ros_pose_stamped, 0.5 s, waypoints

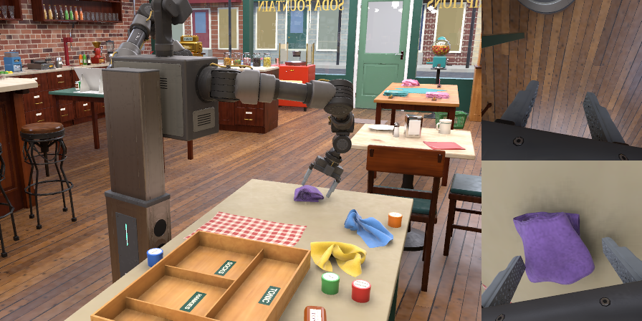R 446 -417 45, -23 37 -90, 48 -76 -44, 100. L 412 238 248, 0 0 -100, -7 100 0, 59. Base. Camera -1203 -1214 657, 79 56 -26, 58 -82 0
right_pose: {position: {x: 0.4464, y: -0.4172, z: 0.0447}, orientation: {x: -0.936, y: -0.272, z: 0.063, w: 0.215}}
right_gripper: {position: 0.1002}
left_pose: {position: {x: 0.4117, y: 0.2377, z: 0.2479}, orientation: {x: 0.035, y: -0.999, z: -0.002, w: 0.002}}
left_gripper: {position: 0.0589}
base: {forward: 0.0000, left: 0.0000, turn_left: 0.000}

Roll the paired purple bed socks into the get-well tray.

right_pose: {position: {x: 0.4495, y: -0.4204, z: 0.0460}, orientation: {x: -0.946, y: -0.272, z: 0.050, w: 0.169}}
left_pose: {position: {x: 0.4118, y: 0.2378, z: 0.2478}, orientation: {x: 0.035, y: -0.999, z: -0.002, w: 0.002}}
